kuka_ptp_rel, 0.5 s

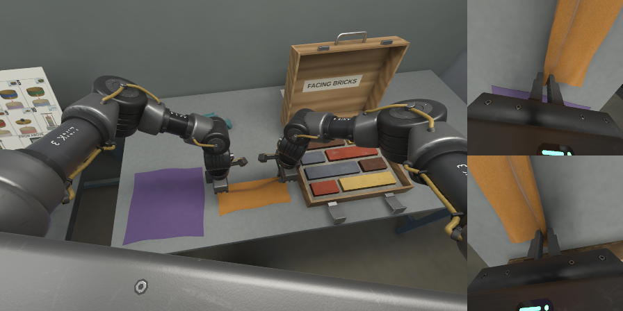R joints 72 9 -116 70 -57 -8 46, 517 -123 34, 0 0 -100, 96 28 0, 10. L joints 71 9 -118 84 -58 -15 91, 449 97 34, 0 0 -100, -96 -27 0, 10. Torso joints 936. Base. Head 7 57. Camera 119 9 778, 54 7 -84, 12 -99 0

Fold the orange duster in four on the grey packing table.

R: PTP_REL {A1 0.74, A2 -2.89, A3 0.08, A4 -7.06, A5 -0.64, A6 4.00, A7 -3.11}
R: GRIP(6.6)
L: PTP_REL {A1 1.88, A2 -0.02, A3 -0.82, A4 -3.40, A5 0.93, A6 3.73, A7 -2.75}
L: GRIP(6.8)
SET_torso({t1 -1.0})
